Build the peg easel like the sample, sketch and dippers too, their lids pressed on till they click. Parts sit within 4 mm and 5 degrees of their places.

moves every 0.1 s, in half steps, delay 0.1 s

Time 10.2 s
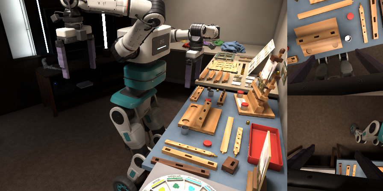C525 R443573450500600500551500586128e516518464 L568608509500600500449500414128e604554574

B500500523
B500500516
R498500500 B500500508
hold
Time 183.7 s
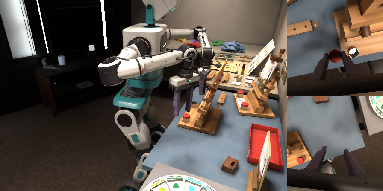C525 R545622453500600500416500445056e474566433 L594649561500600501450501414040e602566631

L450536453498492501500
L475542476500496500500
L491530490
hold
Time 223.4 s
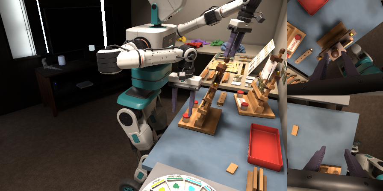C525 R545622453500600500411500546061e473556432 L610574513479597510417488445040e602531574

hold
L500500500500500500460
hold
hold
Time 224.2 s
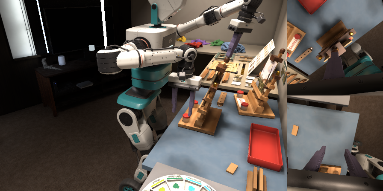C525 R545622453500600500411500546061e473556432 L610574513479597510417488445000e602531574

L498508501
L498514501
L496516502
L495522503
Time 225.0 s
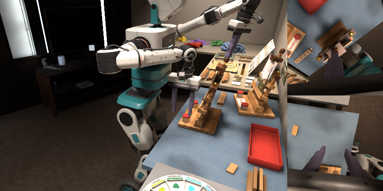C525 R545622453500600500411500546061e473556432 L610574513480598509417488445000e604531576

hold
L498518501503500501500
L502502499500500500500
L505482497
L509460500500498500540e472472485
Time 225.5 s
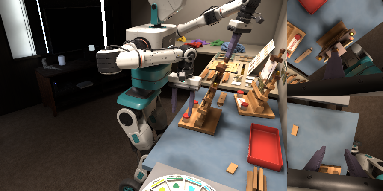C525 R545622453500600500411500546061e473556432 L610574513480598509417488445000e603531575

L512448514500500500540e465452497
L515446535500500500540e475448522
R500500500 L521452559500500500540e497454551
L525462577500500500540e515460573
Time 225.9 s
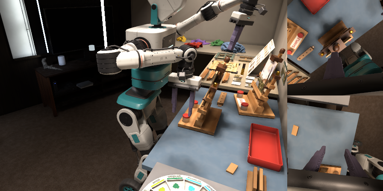C525 R545622453500600500411500546061e473556432 L613563518480598509418488444012e598521580

L525480584500500500540e524470587
L524498587500500500529e526484592
L523518585e526496592
L523532576e525504584
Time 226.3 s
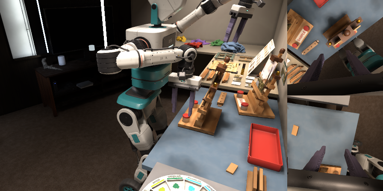C525 R545622453500600501411500546061e473556432 L618560537481598508418488445070e604516600

L517530561
L510522542
L505512520
L503504505
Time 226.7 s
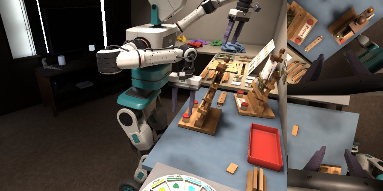C525 R545622453500600500411500546061e473556432 L622566549480598508418488445070e607518611

hold
hold
hold
hold
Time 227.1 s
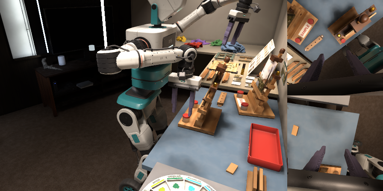C525 R545622453500600500411500546061e473556432 L622566549480598509418488445070e607518611

hold
hold
hold
hold
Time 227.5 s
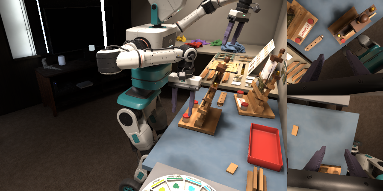C525 R545622453500600500411500546061e473556432 L622566549480598509418488445070e607518611

done
